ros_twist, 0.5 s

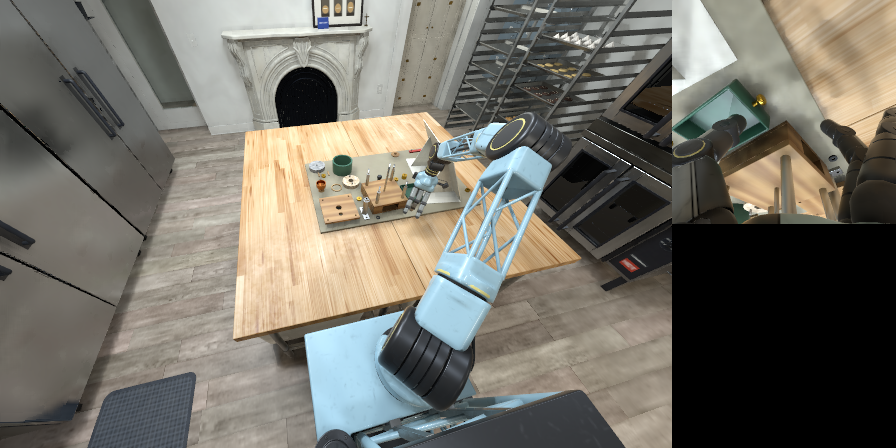R 739 -396 976, 4 15 -99, -82 58 6, 102, tips 0 -64 176, 30 125 157, 0 62 178, -30 125 157. Base. Camera 15 185 1794, 62 -14 -77, -22 -98 0

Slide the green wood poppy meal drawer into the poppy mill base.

twist: {linear: {x: -0.013, y: -0.003, z: -0.048}, angular: {x: 0.00, y: 0.00, z: 0.00}}
gripper: {position: 0.102}
thumb: {thumb_x: 0.000, thumb_y: 0.000, thumb_z: 0.000}
index: {index_x: 0.000, index_y: 0.000, index_z: 0.000}
middle: {middle_x: 0.000, middle_y: 0.000, middle_z: 0.000}
ring: {ring_x: 0.000, ring_y: 0.000, ring_z: 0.000}
cmd_vel: {linear: {x: 0.000, y: 0.000}, angular: {z: 0.000}}
